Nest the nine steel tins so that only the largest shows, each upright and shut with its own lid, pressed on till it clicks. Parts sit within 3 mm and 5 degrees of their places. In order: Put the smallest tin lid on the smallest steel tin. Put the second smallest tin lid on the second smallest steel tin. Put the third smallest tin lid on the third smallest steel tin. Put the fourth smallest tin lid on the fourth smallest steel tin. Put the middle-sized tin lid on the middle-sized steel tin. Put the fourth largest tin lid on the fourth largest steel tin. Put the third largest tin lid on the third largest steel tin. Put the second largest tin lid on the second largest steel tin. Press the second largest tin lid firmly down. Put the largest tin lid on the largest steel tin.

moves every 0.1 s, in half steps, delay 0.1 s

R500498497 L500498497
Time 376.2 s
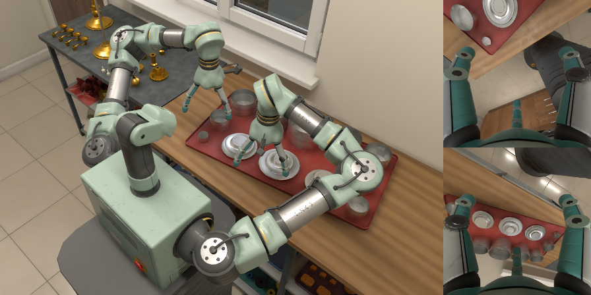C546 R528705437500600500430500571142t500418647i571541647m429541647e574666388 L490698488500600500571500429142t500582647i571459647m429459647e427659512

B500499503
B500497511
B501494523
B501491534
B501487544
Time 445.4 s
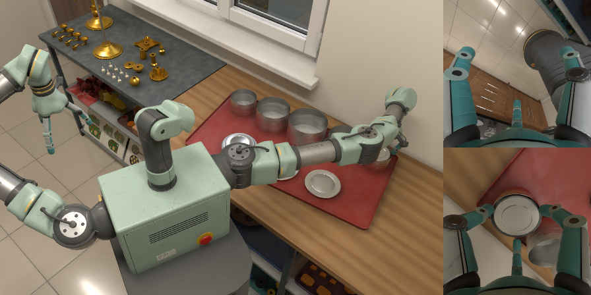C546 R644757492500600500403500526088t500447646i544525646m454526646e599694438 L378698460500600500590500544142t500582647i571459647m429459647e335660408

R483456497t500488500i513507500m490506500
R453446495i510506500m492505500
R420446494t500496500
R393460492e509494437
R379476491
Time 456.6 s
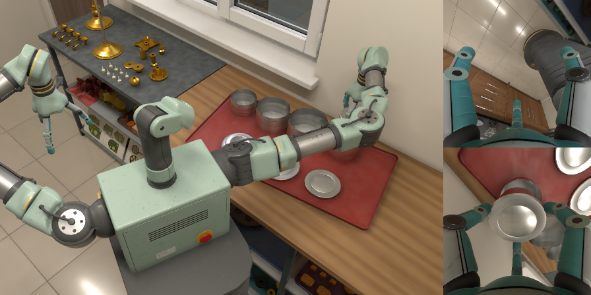C546 R615730513501600500402501519096t500444646i550528647m452527646e597682445 L378698460500600500590500544142t500582647i571459647m429459647e334659408

R391496565501494501500e481524562
R392494567501494501500
R394494565500492500500
R394496565500492500500
R392498564500494500500
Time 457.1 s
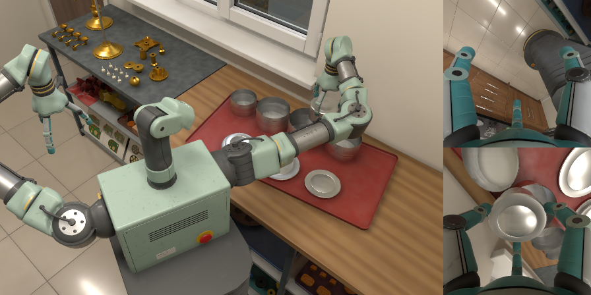C546 R590731528501600500401501514096t500444646i550528647m452527646e591688460 L378698460500600500590500544142t500582647i571459647m429459647e334659408

R392496564501494501500e453534584
R392496564501494501500e445528585 Le501498504
R392496564501494501500e443520585
R392496564500494500500e436508583 Le501502504
R392494564500492500500e431494579 Le501502504
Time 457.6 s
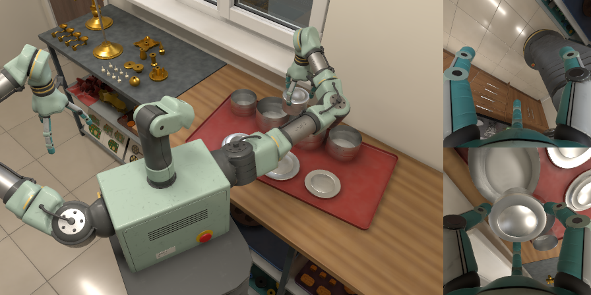C546 R566732544500600500400500510096t500444646i550528647m452527646e580694478 L378698460500600500590500544142t500582647i571459647m429459647e334659408

R394494565500492500500e427484577 Le501502504
R394494565501494499500e422478574 Le501502504
R394494565501494499500e413476571
R392494564503494500500e408478571
R392494564501494501500e398484567
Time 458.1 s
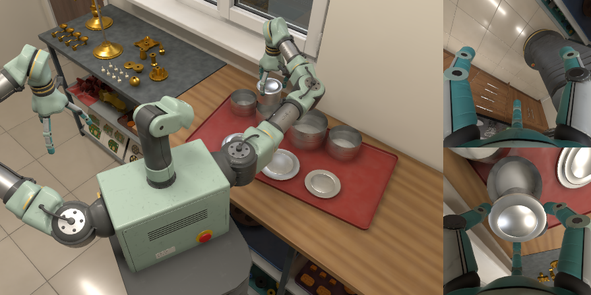C546 R542732560500600500400500504096t500444646i550528647m452527646e563689494 L378698460500600500590500544142t500582647i571459647m429459647e334659408

R398502561501494501500e394486562
R408510554501494499500e395490555
R435522537501496499500
R461530520
R486524505501498501500
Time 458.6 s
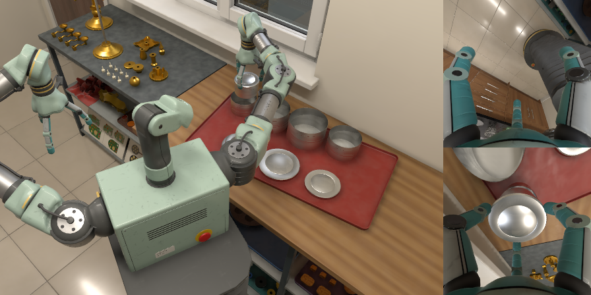C546 R524736571501600499400501501096t500444646i549528647m452527646e544688504 L378698460500600500590500544142t500582647i571459647m429459647e334659408

R496510498
hold
hold
hold
hold
